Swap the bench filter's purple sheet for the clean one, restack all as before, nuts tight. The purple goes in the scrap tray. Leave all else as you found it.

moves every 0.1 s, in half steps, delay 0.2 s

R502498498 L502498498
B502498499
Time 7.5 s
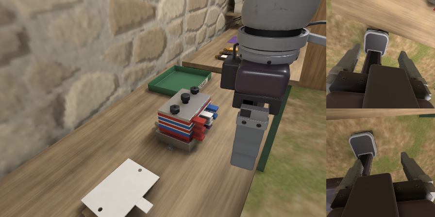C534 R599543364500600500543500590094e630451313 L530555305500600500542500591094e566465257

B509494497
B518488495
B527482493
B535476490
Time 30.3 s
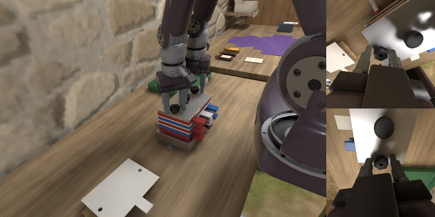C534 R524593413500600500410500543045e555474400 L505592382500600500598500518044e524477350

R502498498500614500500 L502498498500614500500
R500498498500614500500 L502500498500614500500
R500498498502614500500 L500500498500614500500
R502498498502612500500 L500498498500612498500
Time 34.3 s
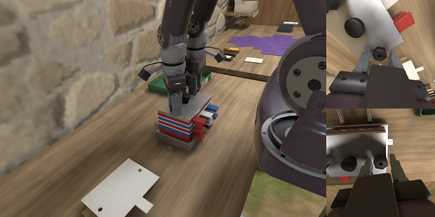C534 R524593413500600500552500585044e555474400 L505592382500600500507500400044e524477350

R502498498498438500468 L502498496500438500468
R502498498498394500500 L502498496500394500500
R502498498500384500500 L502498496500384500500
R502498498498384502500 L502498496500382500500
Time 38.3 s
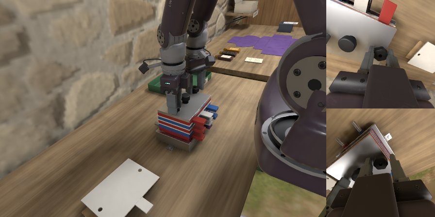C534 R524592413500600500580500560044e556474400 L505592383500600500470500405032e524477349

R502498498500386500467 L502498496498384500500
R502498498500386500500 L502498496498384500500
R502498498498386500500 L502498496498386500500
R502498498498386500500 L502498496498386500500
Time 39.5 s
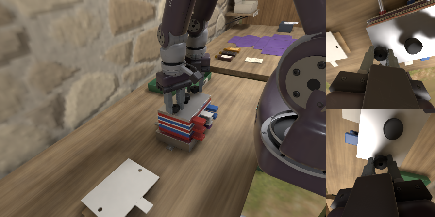C534 R524592413500600500400500501032e556474400 L505592383500600500582500558032e524477349

R504498498500478500500 L502498496500478500500
R502498498500562500500 L502498496500562500500
R500498498500606500500 L502498498500606500500
R500498498500614500500 L502498500500614500500
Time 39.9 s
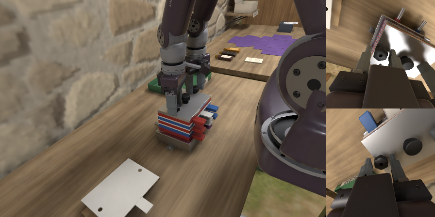C534 R524592413500600500416500446044e556474400 L505592382500600500537500593044e524477349

R502498498500614500500 L500498500500614500500
R502498498502614500500 L500498498500614500500
R502498500502614498500 L502498498500614500500
R500498498500614500500 L502498498500614500500
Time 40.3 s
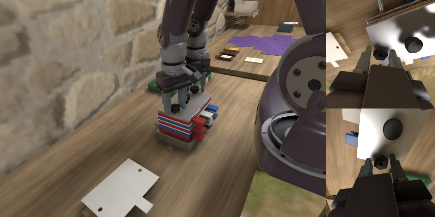C534 R524592413500600500403500523044e556474400 L505592382500600501593500538044e524477349

R500498498500614500500 L502498498500614500500
R502498498500614500500 L502500498500614500500
R502500500502614500500 L502500498500614500500
R502500500502614500500 L502498498500614500500
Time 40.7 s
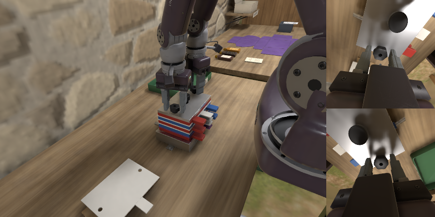C534 R524592413500600500452500588044e556474400 L505592382500600500590500457044e524477349

R502498498500614500500 L502498498500614500500
R502498498500614500500 L500498500500614500500
R502498498500614500500 L500498500500616500500
R502498498500598500460 L502498498502598500460
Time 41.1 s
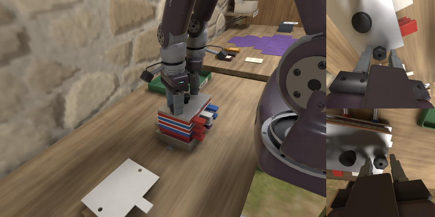C534 R524592413500600500533500594044e556474400 L505592382500600500529500404044e524477349

R502498498500522500460 L502498498502522500460
R502498498500438500461 L502498498500438500461
R502498498500394500500 L502498496498394500500
R502498498500386500500 L502498496500384500500
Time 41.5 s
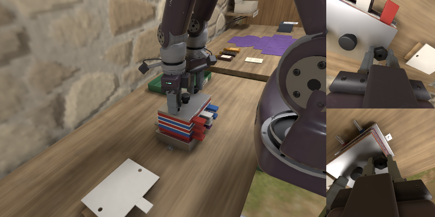C534 R524592413500600500579500562032e556474400 L505592383500600500472500404032e524477349

R502498498498386500500 L502498496500382500500
R502498498498384500500 L502498496498384500500
R502498498498386500500 L502498496498386500500
R502498498498386500500 L502498496498384500500
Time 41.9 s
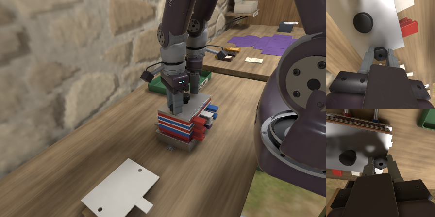C534 R524592413500600500511500599031e556474400 L505592383500600501549501413032e524477349

R502498498498386500500 L502498496498384500500
R502498498498386500500 L502498496498386500500
R502498498498386500500 L502498496498386500500
R502498498498386500500 L502498496500386500500
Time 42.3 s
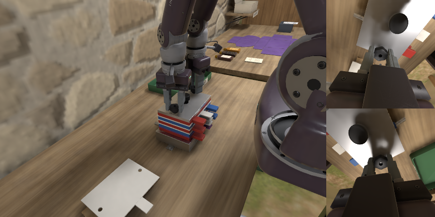C534 R524592413500600500433500575031e556474400 L505592383500600500598500478032e524477349

R502498498498386500500 L502498496500384500500
R502498498500386500500 L502498496498386500500
R502498498500386500500 L502498496498386500500
R502498498500392500500 L502498496500394500500
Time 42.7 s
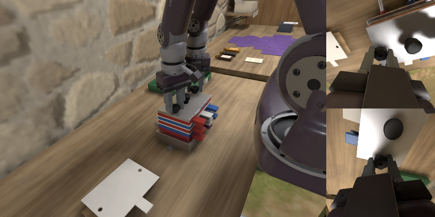C534 R524592413499600500400499501031e556474400 L505592383500600500581500558032e524477349

R502494498500432500500 L502496496500432500500
R502492498500474500500 L502492496498474500500
R502494498500496500500
L502496496500500500500
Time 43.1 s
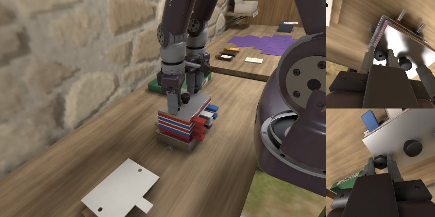C534 R524592413500600500423500436031e556474400 L505591383500600500525500597032e524477349

hold
hold
R502480498 L502480498
R502464498500504500500 L502464496500504500500
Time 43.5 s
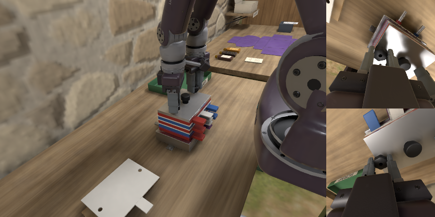C534 R524591413500600500425500434031e556474400 L505591382500600500522500597032e524476349

R507460505500518500500 L497460490500520500500
R511468515500536500500 L490468483500538500500
R514482523500554500500 L484482477500554500500
R515494527502564498500 L479494474500564500500
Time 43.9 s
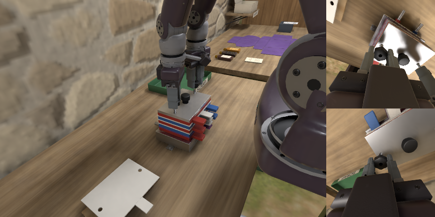C534 R525586414500600500421500439031e560470399 L504585382500600500528500596032e526473346

R517498529502568498500 L481498472500568500500
R517498531502570500500 L481498470500570500500
R519498528502570500500 L481498470500570500500
R519500528500570500500 L481498470500570502500
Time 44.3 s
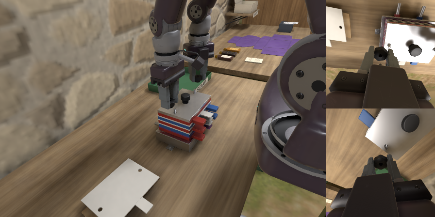C534 R528584419500600500402500478031e562469401 L500583377500600500566499575032e524471342

R519500526500570500500 L481500472500570502500
R517502527502568500500 L483504473498570500500
R514506525502570498500 L483508473498570500500
R514512523500568498500 L486510475500570500500
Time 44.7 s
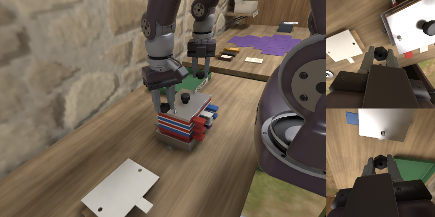C534 R531584426499600499404500530031e565469405 L496583371500600501595500533032e522470339

R514520523500564500500 L486520475500566500500
R516532523502558500500 L486534475500558500500
R512564517502536500500 L488564481500536502500
R507594511 L493594487
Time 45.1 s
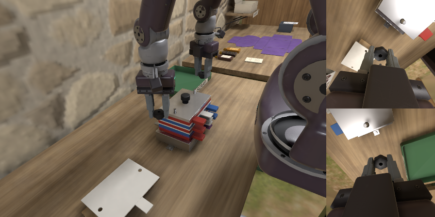C534 R534587431500600499430500572031e565471409 L493586366500600500598500483032e518471338

R505610506 L497610494
R502610500 L500610498
R502596498 L504596498
R504578496 L506580495
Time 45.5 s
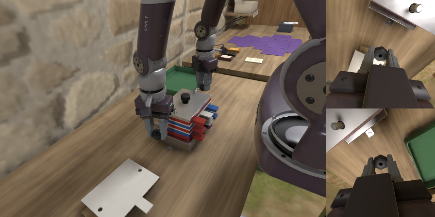C534 R536605434501600499443501582031e558484417 L490604363500600499594500467032e510484343

R504556496 L504558498
R502536498 L502536500
R500516498 L502516500
hold
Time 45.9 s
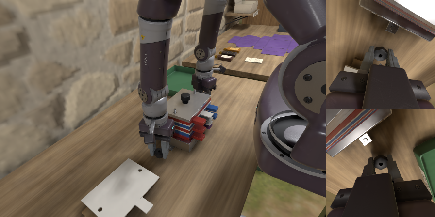C534 R536623434500600500443500582031e552498421 L491622363500600499594500467032e505498349

hold
hold
R500500500500500500516 L502500498500500498515
hold
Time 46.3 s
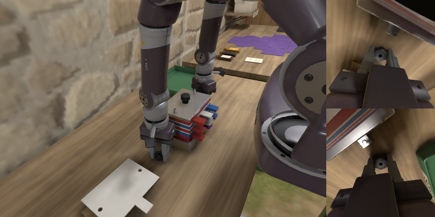C534 R536625434500600500442500582031e551500422 L491624363499600500594501467032e505500349

hold
hold
R502486498 L500486498
R502466498 L500466498
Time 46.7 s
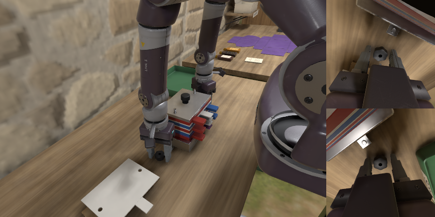C534 R536625434500600500442500582047e551501422 L491624363500600500594500467047e504501349

R502440498500500500503 L500440500500500502494
R502416498 L500418500
R502400498 L504400498500500500500
R502390500 L508392495
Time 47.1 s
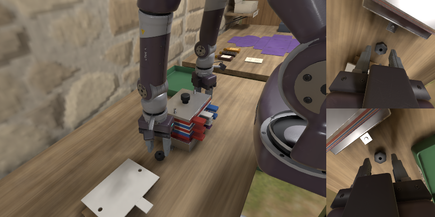C534 R536616434500600500442500582050e553495420 L490616363499600500594501467041e506495347

R497386494 L515404491500488498500
R490390483 L525434484500466498500
R483410467500516498500 L532462481500446500500
R476442456500544498500 L538482478498436500500
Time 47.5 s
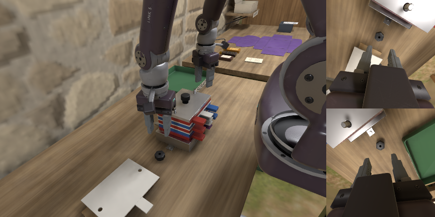C534 R536593433499600500442499582050e561477413 L493596362500600501596501473041e514478340

R469470447498564498500 L540492476498432498500
R464488435498570500500 L542496474500430498500
R457496428500570500500 L546498472500430500500
R457498424500572500500 L547498469500430500500
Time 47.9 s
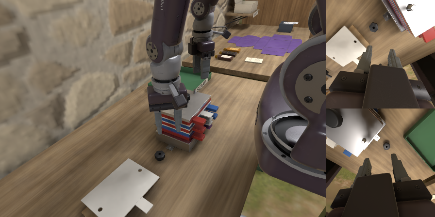C534 R530583424500600500472500596050e565468404 L500592357500600500598500520041e519472336

R459498422500572500500 L548498471500432500500
R457500424500570500500 L546498474500434498500
R459504429498564502500 L538498478500442498500
R466512441498554502500 L529500483500456500500
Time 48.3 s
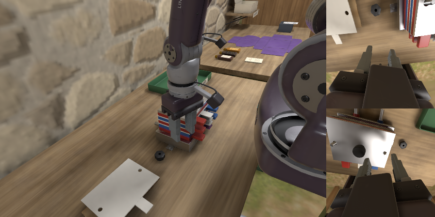C534 R521582408501600501523499597050e560469396 L510592351499600500576500565041e524469334

R478522460498536500500 L519500488500472500500
R492532481498518500500
R499538494
R502536500 L502498502500500500500
